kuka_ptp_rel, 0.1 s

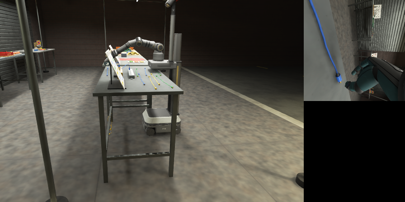R joints 163 -70 147 60 152 -21 -156, 689 -115 870, 0 -64 -76, 100 0 0, 13, tips 13 21 104, 13 58 106, 6 36 62. Torso joints 576. Base. Camera 526 2427 1203, -15 -94 -31, -99 15 2

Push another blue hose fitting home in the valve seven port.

PTP_REL {A1 -0.11, A2 -0.16, A3 -0.12, A4 0.39, A5 -0.20, A6 0.78, A7 0.13}
GRIP(13.2)
